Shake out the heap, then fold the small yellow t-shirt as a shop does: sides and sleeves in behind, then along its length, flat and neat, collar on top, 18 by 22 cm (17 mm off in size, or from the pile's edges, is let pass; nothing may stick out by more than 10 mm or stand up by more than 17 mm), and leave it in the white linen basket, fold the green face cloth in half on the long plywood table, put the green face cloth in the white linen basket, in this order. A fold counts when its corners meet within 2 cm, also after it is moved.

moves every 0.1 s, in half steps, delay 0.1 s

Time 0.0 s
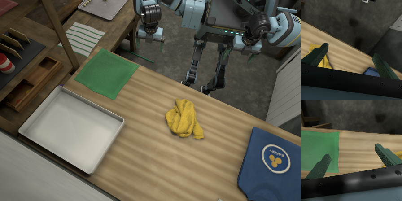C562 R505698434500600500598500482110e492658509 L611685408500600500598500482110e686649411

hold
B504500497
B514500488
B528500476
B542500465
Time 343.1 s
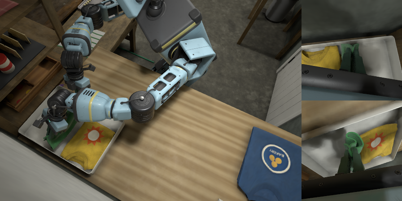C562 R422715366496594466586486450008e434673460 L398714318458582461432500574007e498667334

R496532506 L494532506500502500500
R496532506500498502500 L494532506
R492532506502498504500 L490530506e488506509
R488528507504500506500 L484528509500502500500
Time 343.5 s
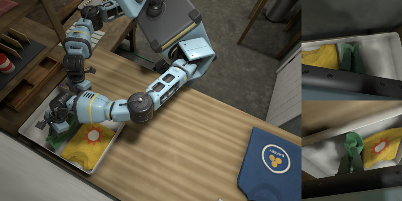C562 R421722367495594467586487451008e432677462 L397721320458582461433500574007e497671335

R482526509504500506500 L480524509
R481530513506500506500 L480530511500502500500
R477524513506502508500 L476524511
R479524513506502508500 L477524513500502500500
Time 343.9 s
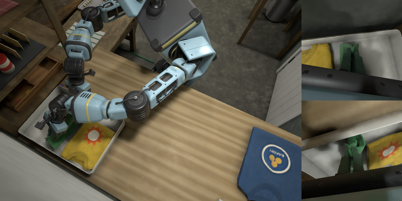C562 R418728370491595471587493450008e432678462 L392727322457582462434500575007e493673338

R479522513506500506500 L477522513500502500500
R479520513506498506500 L477520513502504502500
R478518511 L476518511
R478518511504500504500 L476518509502502502500
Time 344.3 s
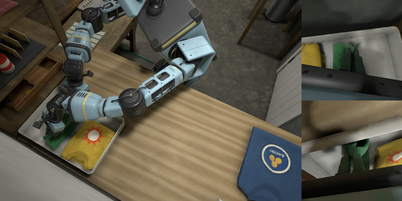C562 R413732372487596475587499450008e432680462 L387732324456582463435499576007e488677342

R482518511506498506500 L478516509502502504500
R488518509506498506500 L486518507
R492518504504500502500 L492520502
R496520502504500500500 L496520500
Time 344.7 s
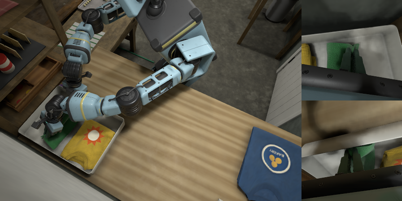C562 R410736375484596479587503451008e432681462 L383735326455582465436497576007e485680346

R498520502 L498520500
R500516500502500500500 L498518500
R500510500
hold
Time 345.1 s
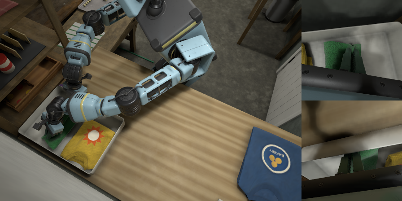C562 R409740375485597480587504451008e433683461 L383739326455582465436497576007e484683348

L500500500
hold
L500502500
R500504500500498498500 L500504500500500498500
R500506500502498496500 L500508498500496498500
R500508500502498496500 L500510498500496498500
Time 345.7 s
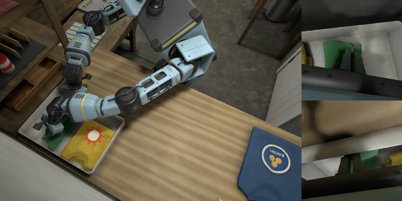C562 R409741375486597480587503451008e433684461 L383740326455582464435498576007e484683348

R502510498500498496500 L500510498500496498500
R500510498500498496500 L500510498498494498500
R500510500502498496500 L500510500498494498500
R500510500500498496500 L500510498500496496500
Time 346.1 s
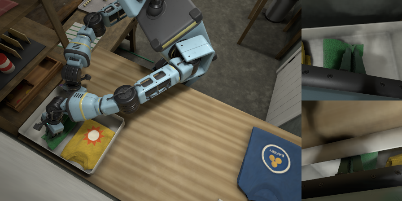C562 R410743375490598481588500453008e434685460 L383741326458582462432499573007e482684351

R502510498500496496500 L500512498500496496500
L500512498
hold
hold
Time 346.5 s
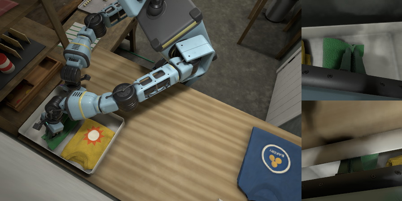C562 R410744375492598480589498454008e435686459 L383741326460583460430501572007e480684353

R496504500498498492510 L498510500500496498506
R494504502493498488500 L496508502500494498512
R492506502496498492500 L494506502500494500500
R494504502500498498505 L494504504500494500506
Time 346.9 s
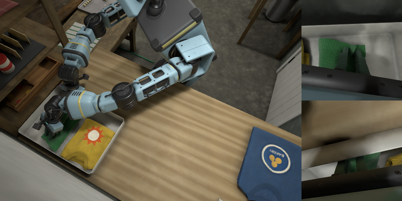C562 R409744375497597477589492455018e434687460 L382742326462583459428501570019e479685355

R494504502502500500500 L494504502498494500500
R494502504502500502505 L492504504498494500505
R492504504 L492504504500494502500
R492504504502502502505 L492504504500494502506
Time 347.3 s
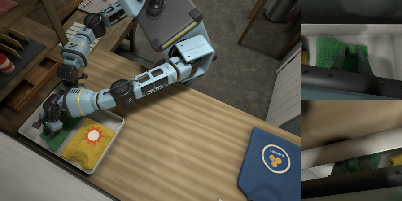C562 R408744375497598478589493455028e434687460 L381742326463582456425502566030e477685358

L494504502500494500500
R494502502500500502504 L494504502500496500505
R492504502500500502500 L492504504500496500500
R492504502502500502504 L492504502498496500506
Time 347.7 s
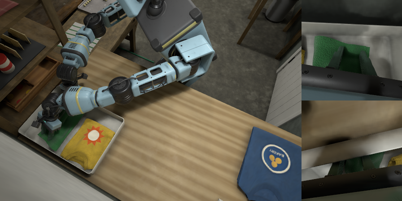C562 R407744376496597478589494455037e434687461 L380742327464582455423501564040e475686362

R494504504 L492504504498496500500
R494502504502500502505 L492504502500494502505e489508533
L492504502500494502500e482512549
R494504502 L496504504e477518567
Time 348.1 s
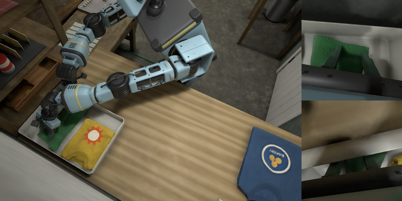C562 R406744377495598479589495455046e434687461 L378742327465581453420501560050e472688369

L500504504500498500500e484512553
Le493504520
hold
hold
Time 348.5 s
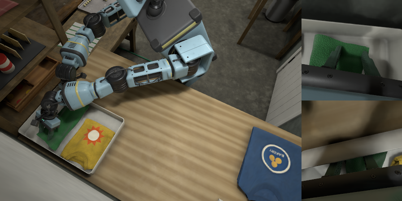C562 R406744377495598479589495455046e434687461 L378742328466581452419501559051e470690379

R500496500 L496498500500502500500e510492458
R500490500500502502500 L498494500500506500500e520480419
R500484500 L502488500502506500500
R500478500502500502500 L506482502502506502500
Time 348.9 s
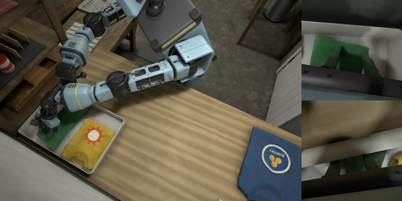C562 R406743377494598479589495454046e433687461 L378741328465581453421501561051e472688371

R500472502502500502500e500478500 L506476506502508500500
R502466500500502502500e496474502 L510470502502508500500
R502460500498502502500 L512466505504510498500
R502456500500502502500 L516462505504510498500
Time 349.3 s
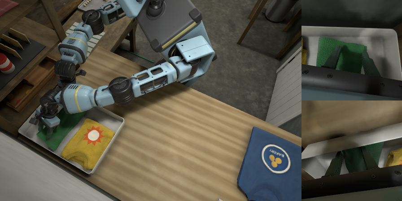C562 R406736377493598480588497453046e433682462 L380736329462581456424500565051e476682360

R504456500500502502500 L516460507502510498500
R506462500500502502500 L518462505502508498500
R510472504 L520466507504506496500
R518478507 L522470509506504496500
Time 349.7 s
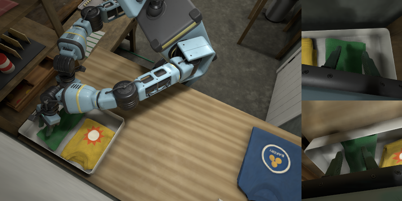C562 R407727377491597479588498452046e432678462 L384727330461583460429500570051e481676351

R529482515502500500500 L522470509506502496500
R537482522 L524470509506502494500
R543484528502500500500e479486531 L529472513506502494500
R547488532502500500500e479484533 L531474513504502496500
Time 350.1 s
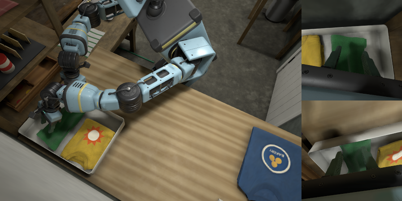C562 R413723380490598480588499452046e429676466 L389721332463586464430500572051e485672346

R549490532502500500500 L531476513504502496500e521478479
R547492532502500500500 L529476513506502494500e519476483
R547490532502500500500 L531476515506502494500
R548494534504500498500 L533482517508500492500
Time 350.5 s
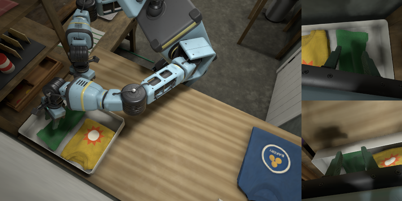C562 R424721387490598481588500452046e425673473 L396715335466588468431500573051e490667342

R550494538 L535480518508498492500
R552494540502500498500 L537480522508496494500
R552494542504500498500 L537480522506496494500
R548496538 L535484518506498494500
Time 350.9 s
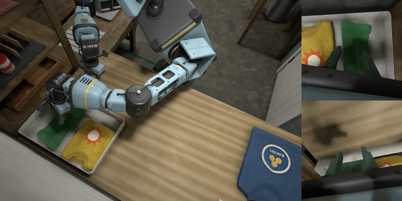C562 R435719395490598483588500452046e423672478 L404711339471591472430500572051e494664338

R541498532 L531486517506498492500
R533498527502500498500 L525488513508498492500
R521498517 L512494509
hold
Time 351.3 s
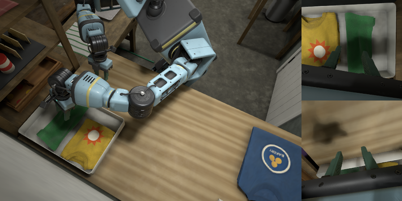C562 R443718401491598484588500452046e421671482 L409708342476594476429500571051e497662336

L500502500
hold
L500500502
L499506512504496498500
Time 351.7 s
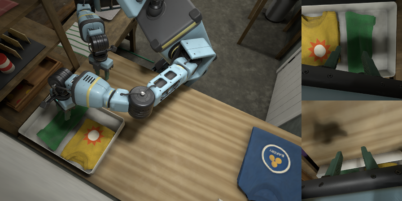C562 R443718401492598484588500452046e421671482 L410708343476594476429500571051e497662336

L497514524506494496500
L498520534508494496500e485502513
L498522540508494496497
L498524542508492496500
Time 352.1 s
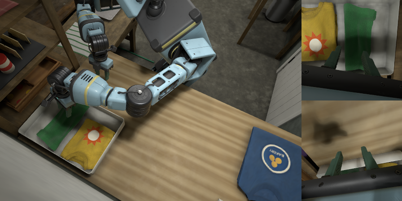C562 R443718401492598484588500452046e421671482 L409711348479596479426499568051e495663338

L496526544510492496500
L496526542510492496500
L498526542508494496500
L498524540508494496500
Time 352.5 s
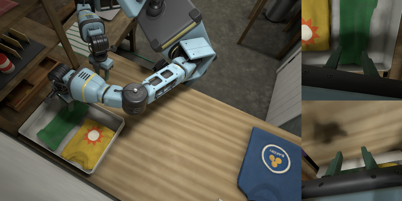C562 R443718401492598484588500452046e421671482 L409717357484597484423497563048e491665341

L498526538508494496497
L497526532508494496500
L497526530508494498500
L499526530506494498500e490506510
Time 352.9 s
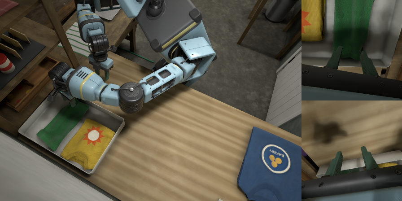C562 R443718401492598484588500452046e421671482 L408722365488599489420496560045e487669344

L499528528506494498500
L497528528506496498500
L497528526508496498497
L499526524508494498497
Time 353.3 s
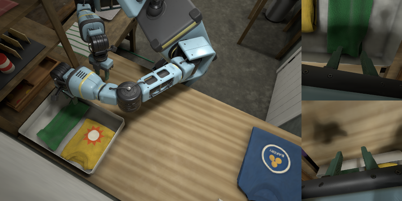C562 R443718401492598484588500452046e421671482 L408728371490599493417495556043e485671347

L499524520506494500500
L499520518506496500500
L499516516506496498500
L498510510504496498500
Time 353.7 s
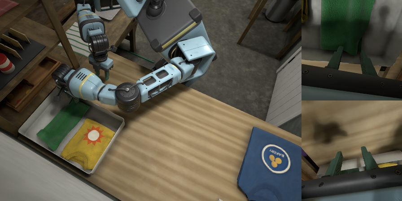C562 R443718401492598484588500452046e421671482 L407733376491600498415493553042e484675348

hold
hold
hold
L500510500504498504500
L500520502506496508500
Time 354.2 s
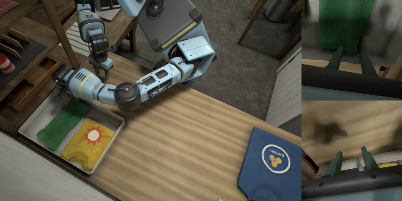C562 R443718401492598484588500452046e421671482 L407734376491600499414493551042e483675349

L500524502506496510500
L500520504506498510500
L500518502506498506500
L500514502
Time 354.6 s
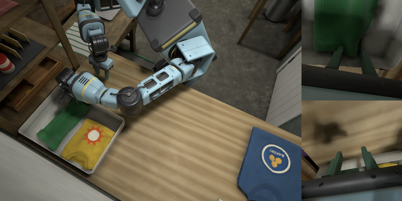C562 R443718401492598484588500452046e421671482 L407738377485599504414485549042e486679345

L500512500
L500512500
L500512500
L500512500500500500496
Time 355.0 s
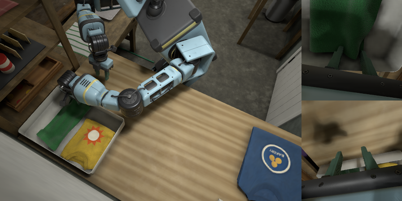C562 R443718401492598484588500452046e421671482 L407741377484599505414484548042e486681344

L502508498
L504504498502500502495
L506502498502500504500
L506502498502500506496
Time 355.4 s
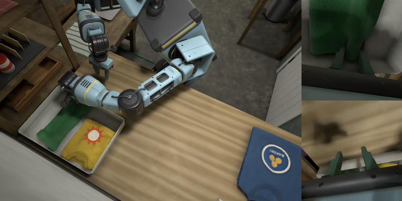C562 R443718401492598484588500452046e421671482 L408743377484599505414483548033e487681344

L504502496e513496487
L504502496502500504495e510496490
L506502496502500504500e511500487
L506504498504500506496e513502485
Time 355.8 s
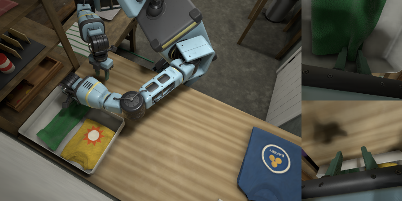C562 R443718401492598484588500452046e421671482 L409742376480598507415480548023e489681341

L506502498504500506500e513502485
L506502498502500506495
L504504498502500504500
L504502496504500504500
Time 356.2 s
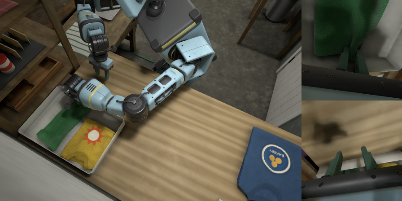C562 R443718401492598484588500452046e421672482 L410742376476597509416475547016e492681338

L504502498
hold
hold
L502504498500500500492
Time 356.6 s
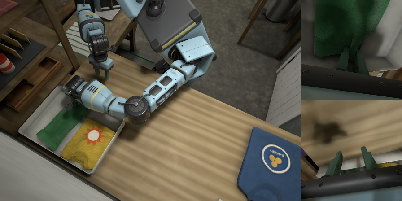C562 R443718401492598484588500452046e421672482 L410742376474596511416472547016e493682337

L502504498500500500492
L502502498500500500492
L502502500500500500494
L502502500500500500494
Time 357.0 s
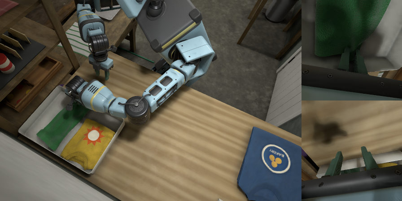C562 R443718401492598484588500452046e421672482 L411742375474596511416472547012e494682337

L502502498500500500494
L502494498500500502500
L502488496500500506500
L500482496500500506500
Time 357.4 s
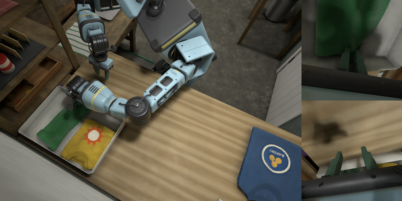C562 R443718401492598484588500452046e421672482 L411742375473596511417471547012e494682336

L500482496500502506500
L500482496500502508500
L502482496500500508500
L500482496500500508500
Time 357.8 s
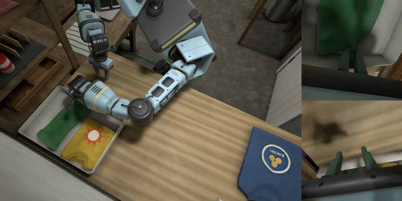C562 R443718401492598484588500452046e421672482 L411738374468594511419467548012e497681334

L500482496500500506500
L500484496500500506500
L498484496500502508500
L498484496500502508500
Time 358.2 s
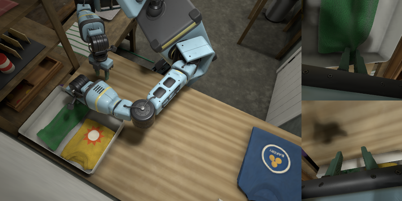C562 R443718401492598484588500452046e421672482 L411734373463592511420463547012e499679332

L500486496500500506500
L500492498500500504500
hold
hold
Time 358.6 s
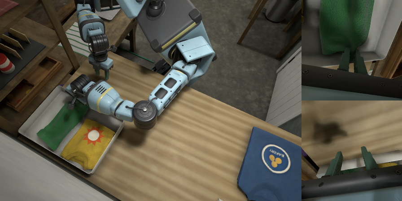C562 R443718401492598484588500452046e421672482 L411732373460591512422459548012e501679331

L500500500
hold
L496502504500500498500
L492508506
L488510511502500496500
L486512511502500496500
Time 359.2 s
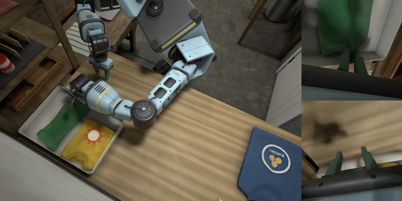C562 R443718401492598484588500452046e421672482 L410733374461591512422461548012e500679332

L488512511502500496500
L488512511500500496500
L490512510500498494500
L492514510498498492500
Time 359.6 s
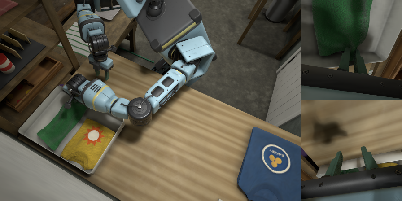C562 R443718401492598484588500452046e421672482 L407735376464593512420463547012e496680335

L494514506498500490500
L496514506498500490500e481496519
L500516502495500488500e481494519
L504516500493500484500
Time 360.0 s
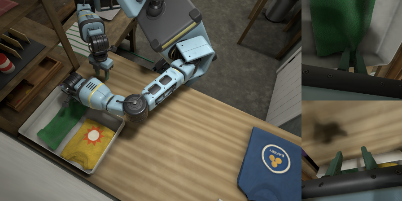C562 R443718401492598484588500452046e421671482 L406738377471595510417470547012e492681338

L506516500493498482500
L506512498493498482500
L508514498491500480500
L508512496489500480500
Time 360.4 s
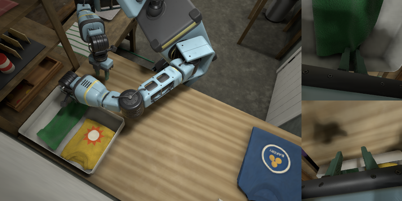C562 R443718401492598484588500452046e421671482 L408742377484599505414483548012e487680343

L506510498489500480500
L504510498489498480500
hold
L502508498498500494500
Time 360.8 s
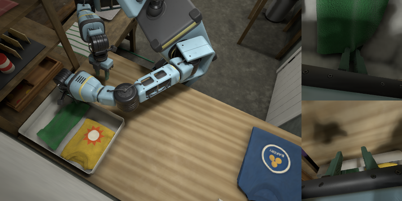C562 R443718401492598484588500452046e421671482 L408743377497600498412498548011e482680350

hold
hold
L500508500498500498510
L500508500498500498509
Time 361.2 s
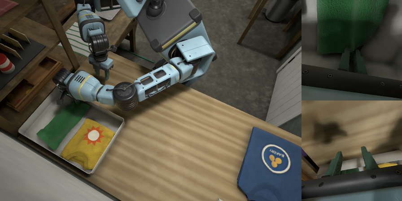C562 R443718401492598484588500452046e421672482 L408743377498600497412500548012e481680352

L498508500
L494502502500500498505
L492502504
L492504504500500500511
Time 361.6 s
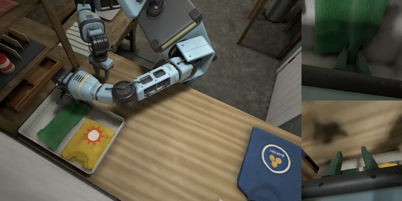C562 R443718401492598484588500452046e421672482 L408743377500600496412502548026e480680353

L494504504500500500500
L494504502500500498506
L494504504
L492504504500500500505
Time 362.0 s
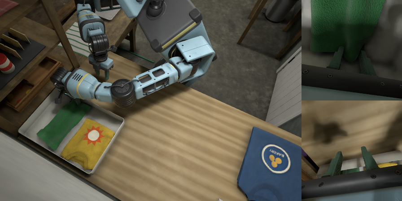C562 R443718401492598484588500452046e421671482 L406744377501600496412503548039e478680356

L492504504
L494504504500500500500
hold
hold
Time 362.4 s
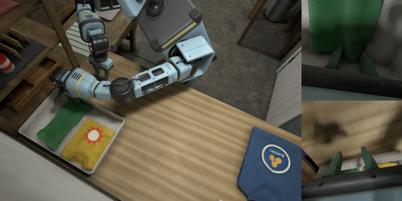C562 R443718401492598484588500452046e421671482 L405744378502600495412504548044e477681358

hold
L498500500504500510500
L498498500511500520500
L498496498513502525500
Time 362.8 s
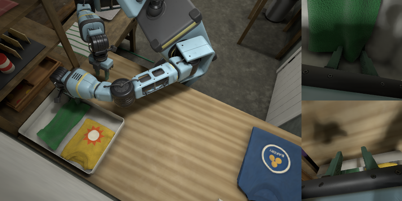C562 R443718401492598484588500452046e421672482 L405743378498600497412499548044e478681356

L500496498513502525500e538498446
L500494500515500525500
L500494500513500523496
L502498498509502516500
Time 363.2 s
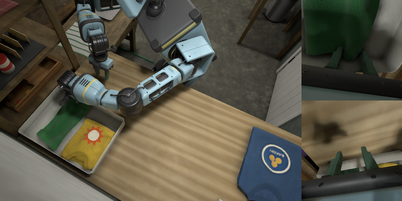C562 R443718401492598484588500452046e421672482 L405742378480598507415479548043e485680345

L504502498506502510495
L504502496504500506500
L504502498502500504495
L506502496502500504500
